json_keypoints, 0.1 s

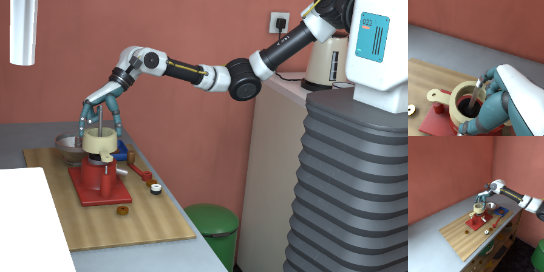R 583 -416 166, 13 40 -91, 95 -31 0, 57, tips 15 -2 125, 15 94 126, 6 45 62, -10 43 56, -22 42 51. Base. Camera 1273 969 714, -56 -76 -33, -82 57 8
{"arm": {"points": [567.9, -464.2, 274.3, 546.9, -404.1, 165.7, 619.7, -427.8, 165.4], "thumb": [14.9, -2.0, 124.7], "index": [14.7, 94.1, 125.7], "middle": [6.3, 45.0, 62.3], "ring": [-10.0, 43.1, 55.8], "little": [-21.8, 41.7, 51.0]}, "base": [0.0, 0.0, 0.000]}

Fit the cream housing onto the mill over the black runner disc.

{"arm": {"points": [568.4, -464.5, 274.3, 554.8, -406.8, 165.6, 612.9, -425.7, 165.4], "thumb": [17.6, 29.1, 124.6], "index": [16.7, 63.9, 125.0], "ring": [-10.1, 43.4, 55.5], "little": [-21.4, 41.7, 51.0]}, "base": [0.1, 0.0, 0.000]}
